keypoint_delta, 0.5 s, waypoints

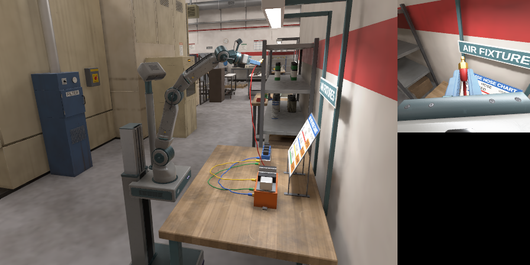R 329 54 1566, 92 25 31, 32 1 -95, 14. Base. Camera 800, -1 28 96, 100 3 0

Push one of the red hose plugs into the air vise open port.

R402460533454520551457521586 B500500500
